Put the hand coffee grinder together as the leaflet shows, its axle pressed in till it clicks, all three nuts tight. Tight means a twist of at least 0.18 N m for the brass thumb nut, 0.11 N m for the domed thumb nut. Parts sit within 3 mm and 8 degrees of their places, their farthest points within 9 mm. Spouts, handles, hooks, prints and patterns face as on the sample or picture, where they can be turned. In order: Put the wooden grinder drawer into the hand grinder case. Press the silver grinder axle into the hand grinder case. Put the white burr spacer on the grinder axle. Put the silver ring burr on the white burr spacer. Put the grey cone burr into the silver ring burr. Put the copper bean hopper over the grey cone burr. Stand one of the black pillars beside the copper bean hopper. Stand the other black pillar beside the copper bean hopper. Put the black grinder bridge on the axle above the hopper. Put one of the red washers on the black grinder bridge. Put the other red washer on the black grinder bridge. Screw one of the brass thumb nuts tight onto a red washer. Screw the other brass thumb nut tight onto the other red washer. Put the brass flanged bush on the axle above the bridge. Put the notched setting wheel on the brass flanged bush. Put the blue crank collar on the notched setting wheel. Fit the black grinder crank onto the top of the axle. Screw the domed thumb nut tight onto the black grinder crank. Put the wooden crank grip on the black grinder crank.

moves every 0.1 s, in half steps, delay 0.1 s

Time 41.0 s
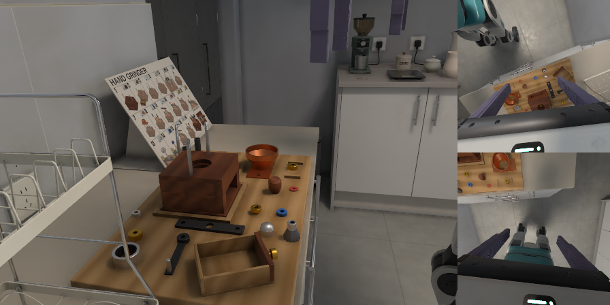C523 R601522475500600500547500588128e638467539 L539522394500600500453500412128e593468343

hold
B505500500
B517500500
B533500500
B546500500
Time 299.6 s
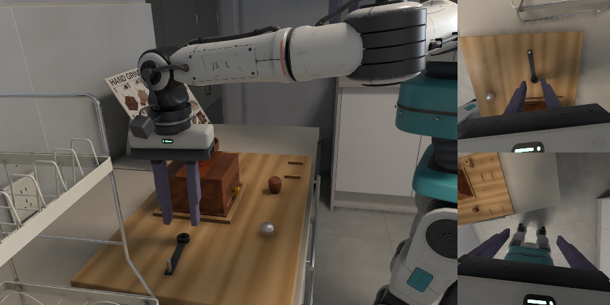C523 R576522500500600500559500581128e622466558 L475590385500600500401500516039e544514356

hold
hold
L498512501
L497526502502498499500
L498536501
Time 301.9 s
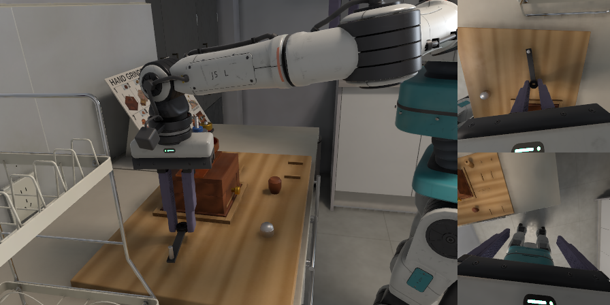C523 R576522500500600500559500581128e622466558 L475593386500600500400500506022e543515356

L500452514502464499500
L502452515499464498500
L502452515499464498500
L501452516500464500500
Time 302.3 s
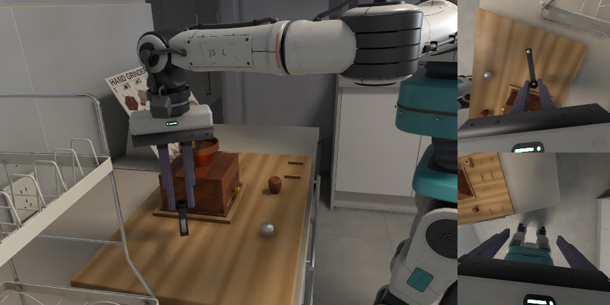C523 R576522500500600500559500581128e622466558 L475584389500600500402500482022e543514356

L500454514500464500500
L501454513500464500500
L501452513500464500500
L502452515500464500500
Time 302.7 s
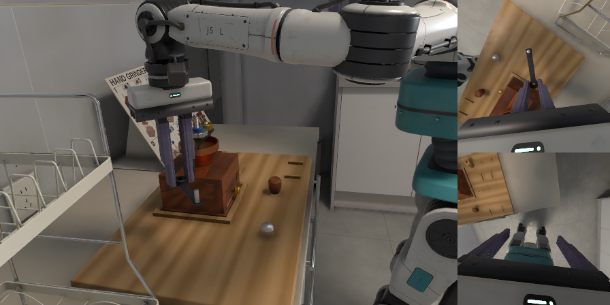C523 R576522500500600500559500581128e622466558 L475572392500600500412500453022e541514357

L502454518500464500500
L501458521500464500500
L499460522500464500500
L501464521499464498500
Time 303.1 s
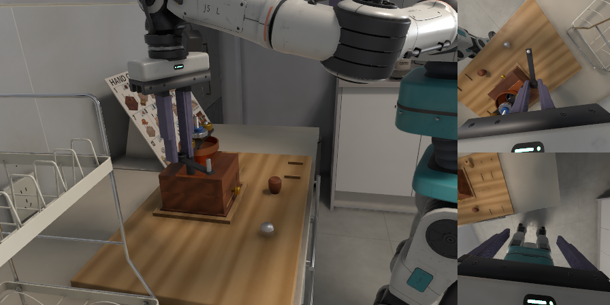C523 R576522500500600500559500581128e622466558 L475563396499600500428500430022e539513359

L500472519500464500500
L501482513500462500500
L503486512500464500500
L500488512500464500500
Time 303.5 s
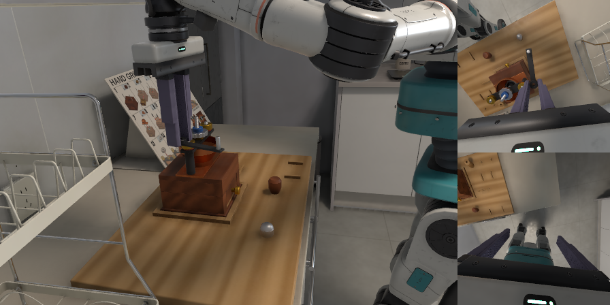C523 R576522500500600500559500581128e622466558 L475557400500600500451500413022e537513362

L500490512500464500500
L502490511502464499500
L500488512502464499500
L500488512500464500500e494494509
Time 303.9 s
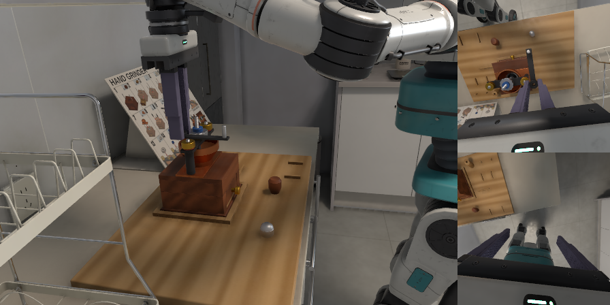C523 R576522500500600500559500581128e622466558 L476555402500600501477500403022e535513364

Re500496500 L501490513499464498500e494492506
L503490512499464498500
L500490512500464500500
L501490513500464500500
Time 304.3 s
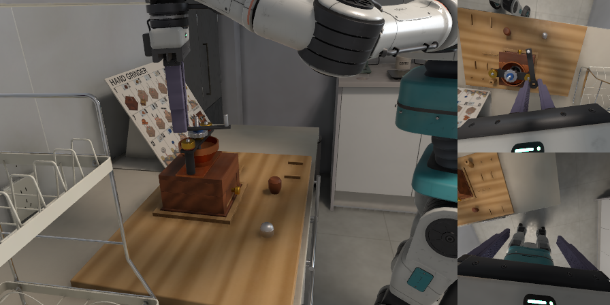C523 R576522500500600500559500581128e622465558 L476553405500600500504500400022e534512365

L501490513500464500500
L500490514500464500500
L501490513500462500500
L502492515500462500500
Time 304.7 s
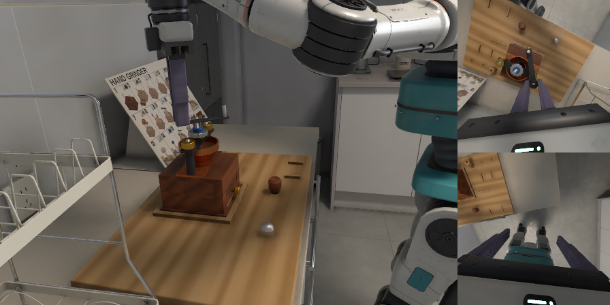C523 R576522500500600500559500581128e622465558 L476551408500600500532500405022e532512367

L502492515500464500500
L500492514500464500500
L500490514502464499500
L501490513502464499500
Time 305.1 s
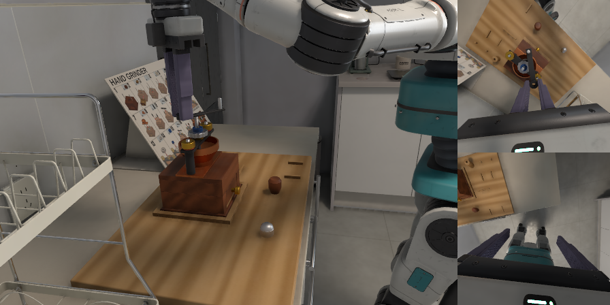C523 R576522500500600500559500581128e622465558 L476549411500600500557500418022e531512369

L501490513500464500500
L502492515500464500500
Re502500499 L502492515500464500500e495492508
L502492515500464500500e495488508
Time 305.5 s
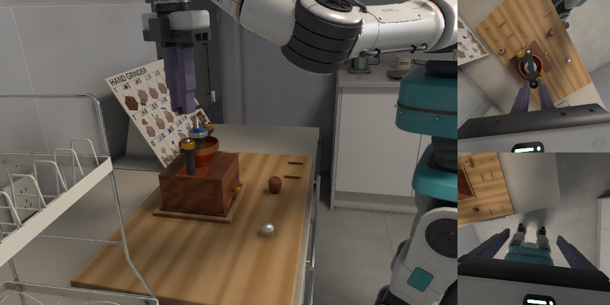C523 R576522500500600500559500581128e622465558 L476547415500600500577500437022e529512371

L500490514500464500500e497492507
L501490513502464499500e495492508
L501492513502466499500e495492508
L500492512500470500500e497494507
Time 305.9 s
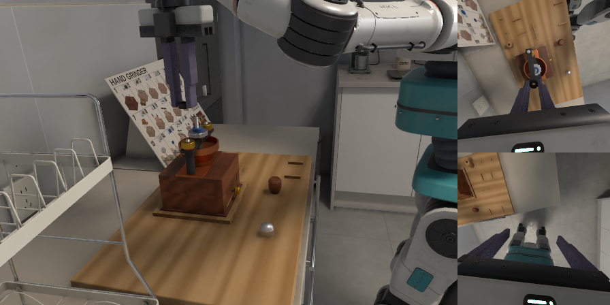C523 R576522500500600500559500581128e622465558 L477545417500600500592500460022e528510373

L501496509500478500500e499496503
L500502504500488500500
L501508502
L501508502
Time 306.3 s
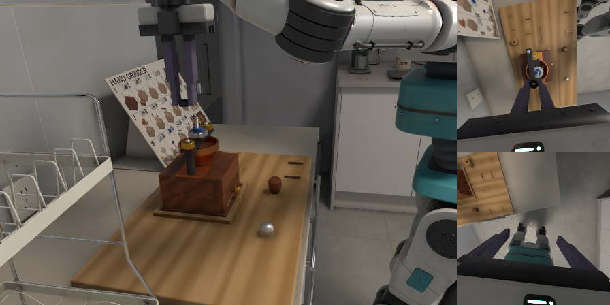C523 R576522500500600500559500581128e623466558 L477545419500600500596500474022e528509374

L500506500
hold
hold
hold
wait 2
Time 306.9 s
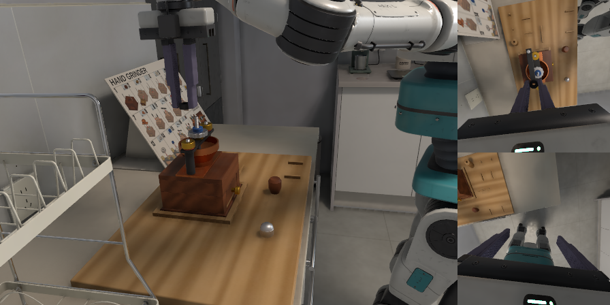C523 R576522500500600500559500581128e623466558 L477546419500600500596500473022e528509374

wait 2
L507500503
L511504507500498500500
L515508509
L518510510
L517508508
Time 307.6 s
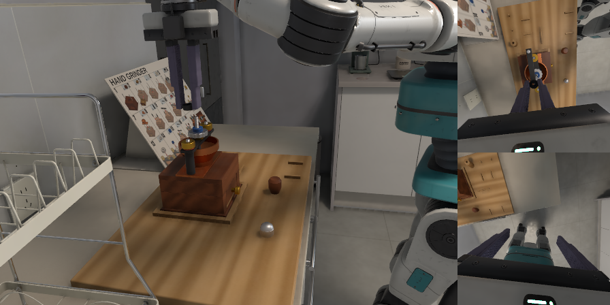C523 R576522500500600500559500581128e623466558 L479547420500600500597500474022e528510373

L511506507
L507508503
L503512501
L500514500
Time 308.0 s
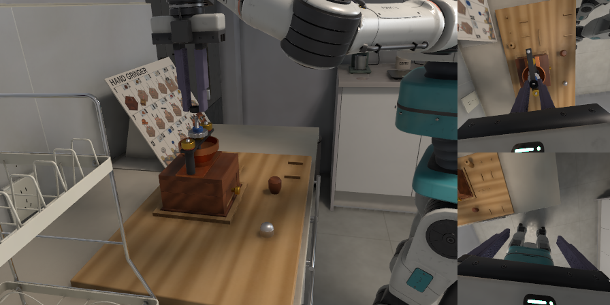C523 R576522500500600500559500581128e623466558 L481549422500600500597500474022e529510371

L500514500
L500520500
L500526500
L500524500
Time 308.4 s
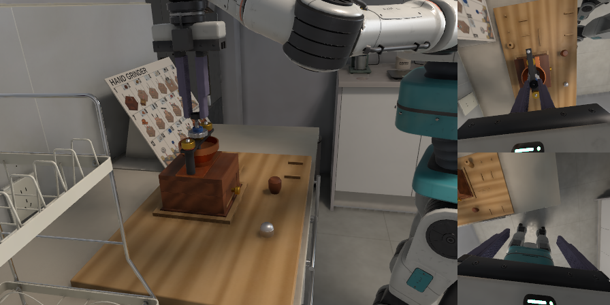C523 R576522500500600500559500581128e623466558 L481553422500600500597500474022e530511371

L500518500
L500510500
hold
hold
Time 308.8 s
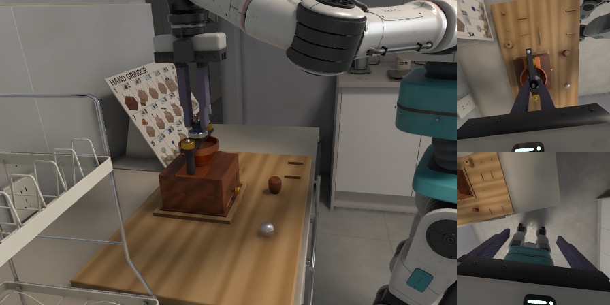C523 R576522500500600500559500581128e623466558 L481557422500600500597500474022e530512370

L500500500500500500510
hold
hold
hold
hold
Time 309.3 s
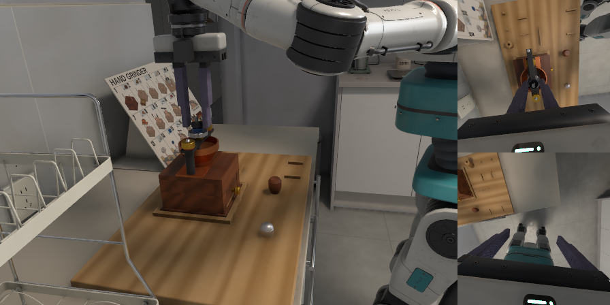C523 R576522500500600500559500581128e623466558 L481557422500600500597500474032e530512370

hold
L500494500
L500482500
L503470498501500502510
L509460492
L519466478500498500500
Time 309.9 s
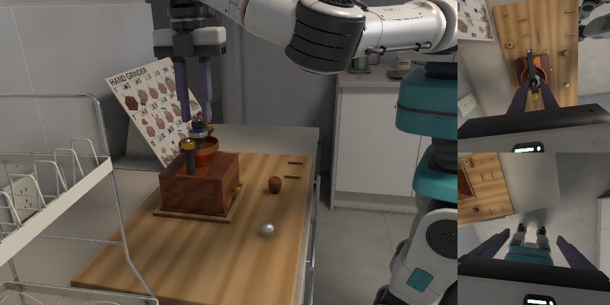C523 R576522500500600500559500581128e623466558 L482554422500600500597500474032e530512370

L533482463
L542504455
L546528452499498498500
L546550452
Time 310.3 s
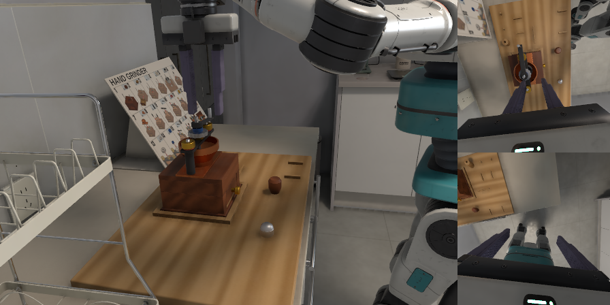C523 R576522500500600500559500581128e622466558 L488550415499600500597501475042e535511363

L545564451
L546572450502498499500
L546574450
L545574451500498500500
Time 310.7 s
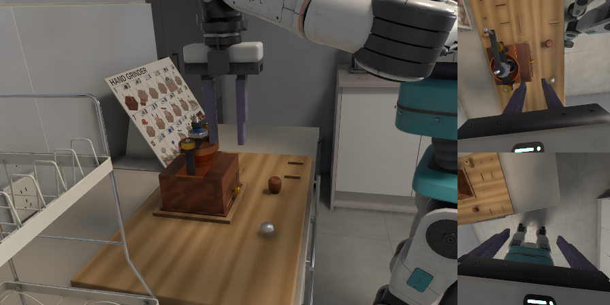C523 R576522500500600500559500581128e622466558 L498563404500600500597500477042e549512351

L546574452e566494466
L544570454e561496473
L539564457500498500500e556498477
L531552466e541492486
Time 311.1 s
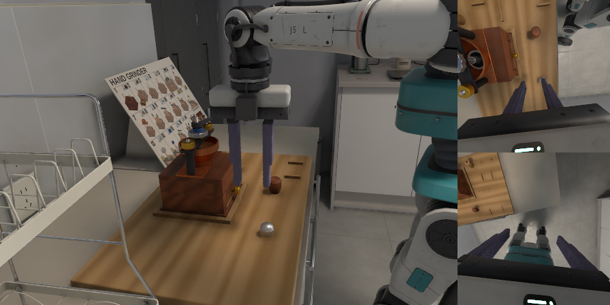C523 R576522500500600500559500581128e623466558 L508579393499600500597501478042e564510343

L519536481e524492492
L510522489
L502512496
hold
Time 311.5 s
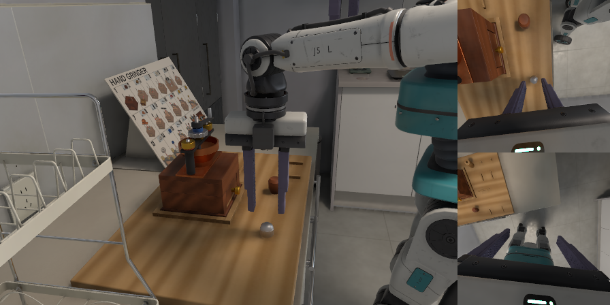C523 R576521500500600500559500581128e622465558 L513588388499600500598500478042e571509341

L500502500
hold
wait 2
L499506498
L499516498502500499500
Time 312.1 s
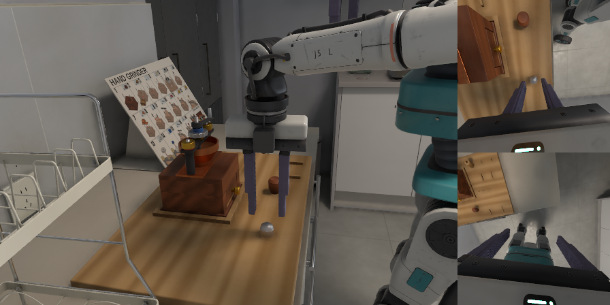C523 R576522500500600500559500581128e622466558 L513589388500600500598500478042e571509341

L499530498
L497540499
L500534500
L500524500
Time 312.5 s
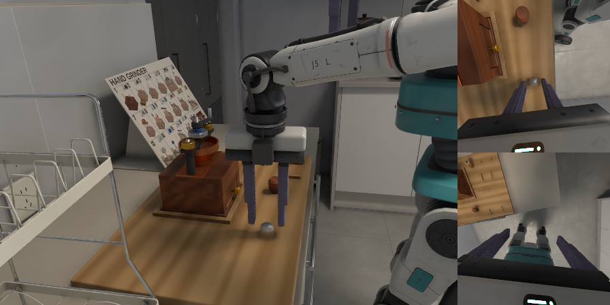C523 R576522500500600500559500581128e622466558 L513595387500600500598500478042e569509342

L500516500
L500512500
L500506500
hold
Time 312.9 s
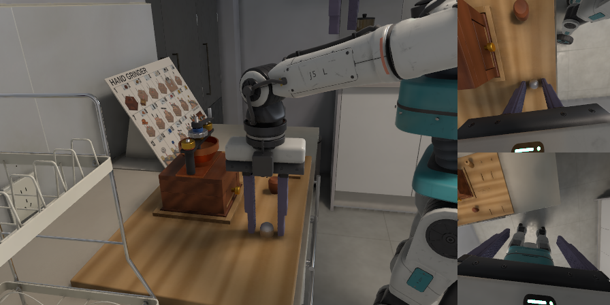C523 R576522500500600500559500581128e623466558 L513599388500600500598500478042e568509342

hold
L500500500500500500460
L500500500500500500460
L500500500500500500460
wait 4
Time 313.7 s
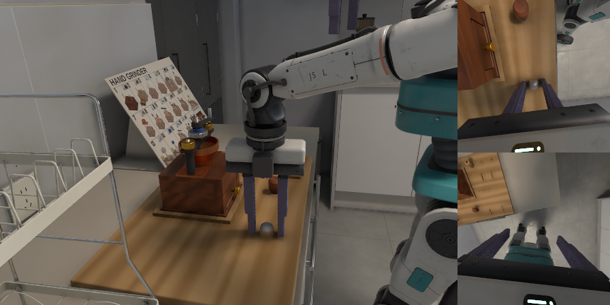C523 R576522500500600500559500581128e622466558 L513599388500600500598500478036e568509342

L500500500500500500475
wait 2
L500494500
L498484501
L491468508500498500500
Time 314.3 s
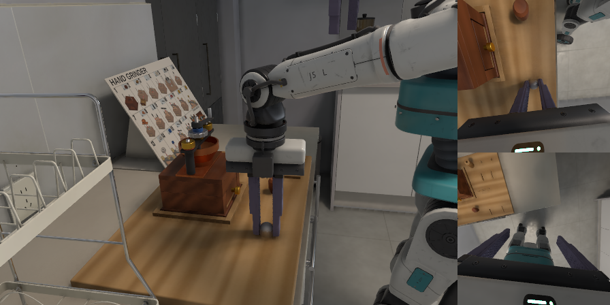C523 R576522500500600500559500581128e622466558 L513599388500600500598500478024e568509342

L481450519500492500500
L473436529500488500500
L464426537500486500500e458514517
L459422540500486500500e448516523
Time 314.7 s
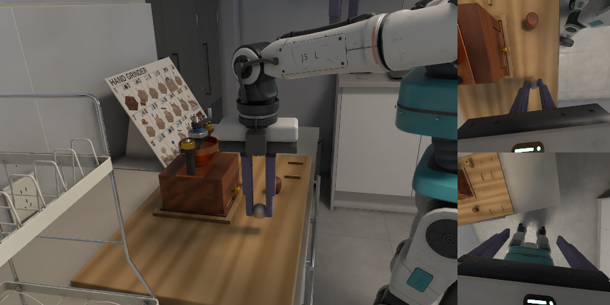C523 R576522500500600500559500581128e622466558 L509589391500600500599500483024e566509343

L456422542500486500500
L455424545500484500500
L453426546500484500500
L453428546500484500500
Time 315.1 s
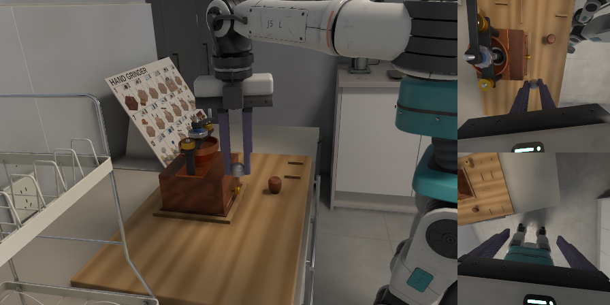C523 R576522500500600500559500581128e622466558 L499571401500600501600500495024e553512349

L453428546500482500500
L453428546498482501500
L453430546498484501500
L459440540500486500500
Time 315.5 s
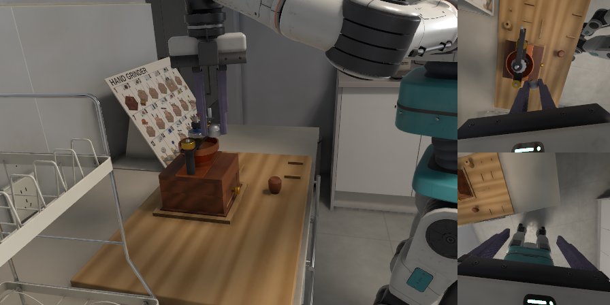C523 R576522500500600500559500581128e622466558 L489555411501600500600499508024e539512360

L470454531501488502500
L479472520499492503500
L487490510
L496502505
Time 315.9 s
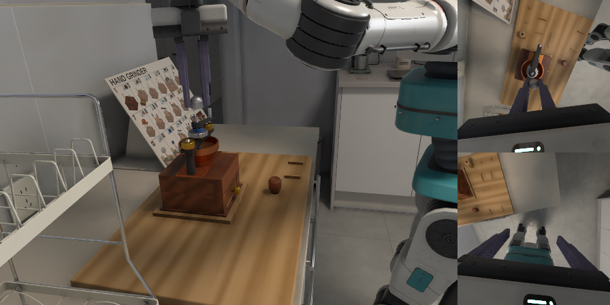C523 R576522500500600500559500581128e622466558 L482545418500600500599500517024e530510370

L498506501
L500506500e506496494
hold
hold
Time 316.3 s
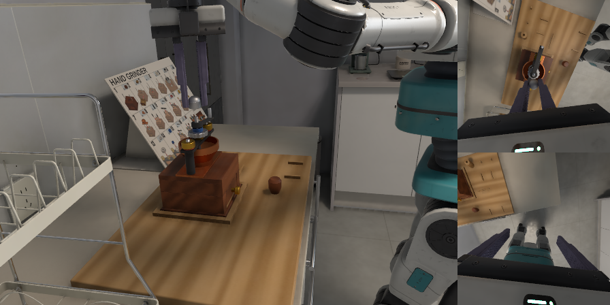C523 R576522500500600500559500581128e622466558 L481546418500600500599500517024e530510370

hold
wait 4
L499506506
L499510513
L499512517
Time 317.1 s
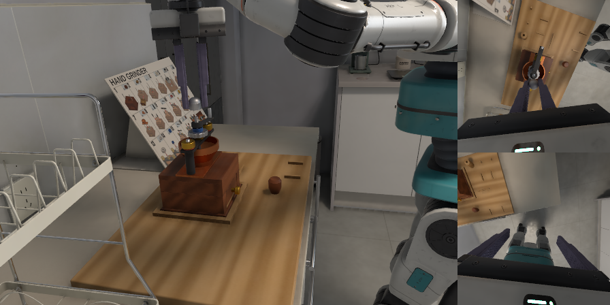C523 R576522500500600500559500581128e622466558 L481547419500600500599500517024e530510370

L499512517
L499512510
L499512503
L500514500
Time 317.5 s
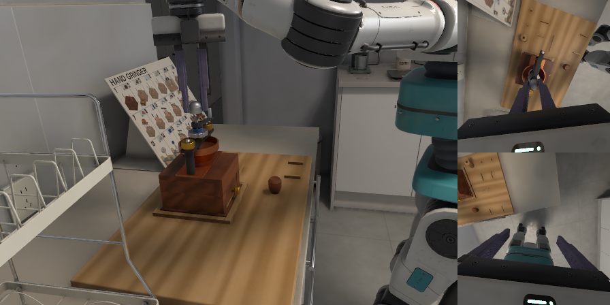C523 R576522500500600500559500581128e622466558 L481549422500600500599500517024e529510371

L500514500
L500516500
L502514499
L502508499
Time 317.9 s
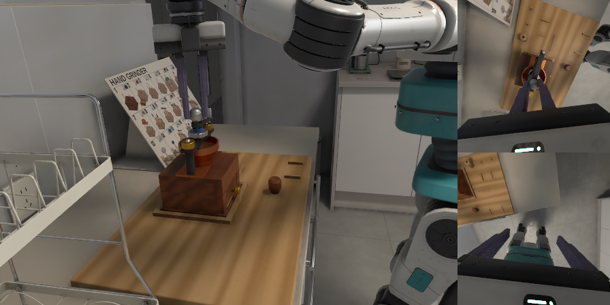C523 R576522500500600500559500581128e622466558 L481553422500600500599500517024e530511370

L500502500
hold
hold
L500502500500544500500
L500502500500590500500
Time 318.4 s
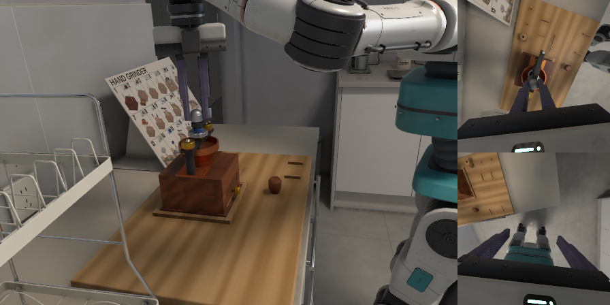C523 R576522500500600500559500581128e622466558 L481553422500600500599500513024e530511370

L502502499499606498500
L502502499499608498500
L502502499500608500500
L502502499500608500500e503496498
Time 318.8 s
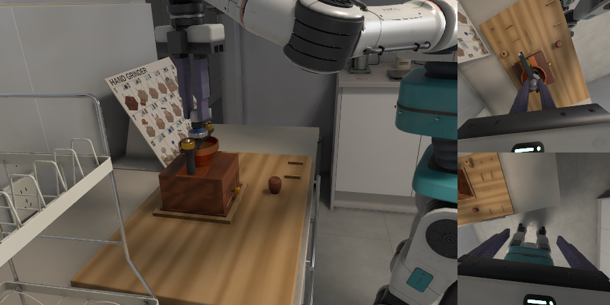C523 R576522500500600500559500581128e622466558 L481553422500600500579500438024e530512370

L501502497499608498500
L501502497500608500500
L502502499500608500500
L501502497498608501500
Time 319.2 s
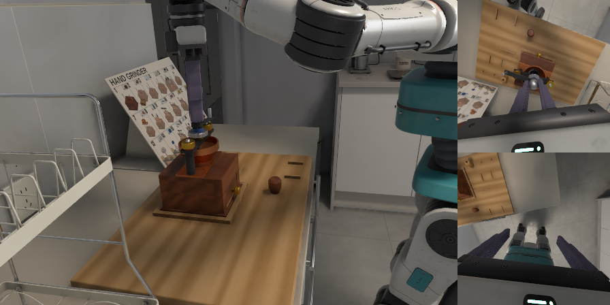C523 R576522500500600500559500581128e622466558 L481553422500600500508500400024e530511370

L501502497500608500500
L501502497500608500500e503496498
L501502497498608501500
L501502497498608501500
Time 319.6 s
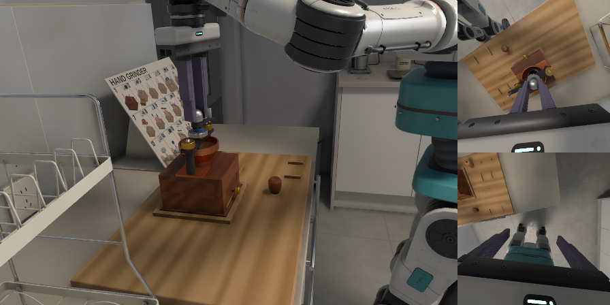C523 R576522500500600500559500581128e623466558 L481553422500600500433500426024e530511370

L501502497500608500500
L501502497500608500500
L501502497498608501500
L501502497498608501500e503496498
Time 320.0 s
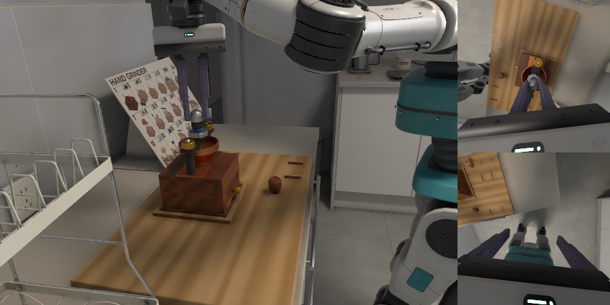C523 R576522500500600500559500581128e622466558 L481553422500600501400500498024e530512370

L501502497500608500500
L498502497500608500500
L499502498498608501500
L499502498500606500500
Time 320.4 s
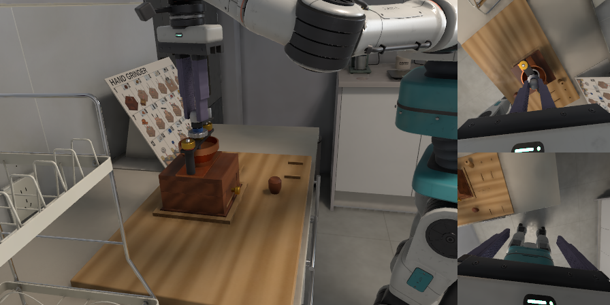C523 R576522500500600500559500581128e622465558 L481553422500600500430500572024e530511370

L499502498500608500500
L499504498501608502510
L499504498501608502500e505496497
L499504498500592500500
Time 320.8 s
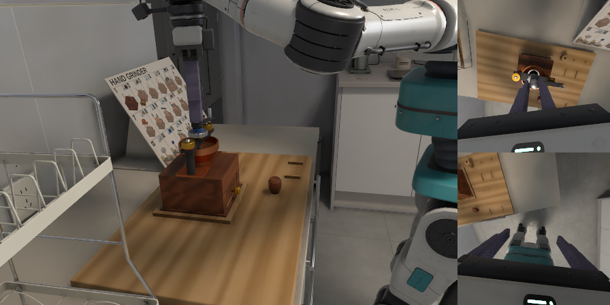C523 R576522500500600500559500581128e622465558 L481554422500600501494499600024e530512370

L499504498500516500500
L499502498500436500500
L500498500500398500500
L501498502500390500500
